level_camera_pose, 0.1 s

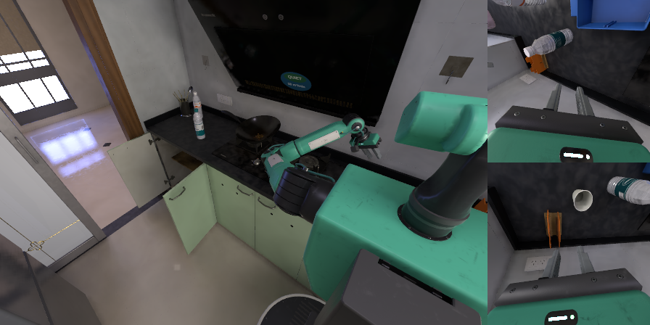R 1002 558 491, 6 93 37, -90 -11 42, 34. L 583 584 749, 64 76 -13, -48 53 70, 30. Base. Camera 1687, -2 63 78, 100 3 0
R751640373506593537410489542034 L646646437564576487452553570030 B500500500

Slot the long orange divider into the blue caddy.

R758650378508594533412491547034
